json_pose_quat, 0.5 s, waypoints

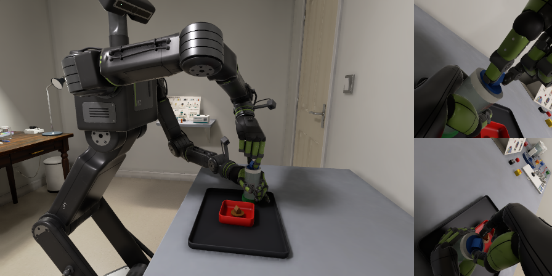R 480 -109 132, -4 0 -100, 34 -94 -1, 14, tips 15 27 124, 15 67 125, 7 43 69, -10 41 62, -21 39 57. L 490 -149 62, 10 -98 -15, -99 -10 0, 1, tips 13 -31 121, 17 -49 123, 4 -46 121, -13 -48 122, -28 -85 110. Base. Camera 435 -788 345, -13 97 -20, 99 14 0
{"right": {"position": [0.480, -0.109, 0.132], "rotation": [0.003, -0.985, -0.171, 0.021], "gripper": 0.014, "thumb": [0.015, 0.027, 0.124], "index": [0.015, 0.067, 0.125], "middle": [0.007, 0.043, 0.069], "ring": [-0.010, 0.041, 0.062], "little": [-0.021, 0.039, 0.057]}, "left": {"position": [0.490, -0.149, 0.062], "rotation": [0.435, 0.563, -0.509, 0.485], "gripper": 0.001, "thumb": [0.013, -0.031, 0.121], "index": [0.017, -0.049, 0.123], "middle": [0.004, -0.046, 0.121], "ring": [-0.013, -0.048, 0.122], "little": [-0.028, -0.085, 0.110]}, "base": [0.000, 0.000, 0.000]}

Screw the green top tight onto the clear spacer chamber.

{"right": {"position": [0.480, -0.109, 0.170], "rotation": [0.003, -0.984, -0.176, 0.022], "gripper": 0.017, "thumb": [0.015, 0.024, 0.124], "index": [0.015, 0.069, 0.125], "middle": [0.006, 0.043, 0.072], "ring": [-0.010, 0.041, 0.066], "little": [-0.021, 0.039, 0.059]}, "left": {"position": [0.490, -0.149, 0.061], "rotation": [0.436, 0.564, -0.507, 0.484], "gripper": 0.000, "thumb": [0.012, -0.039, 0.120], "index": [0.020, -0.036, 0.118], "middle": [0.004, -0.047, 0.121], "little": [-0.027, -0.085, 0.110]}}
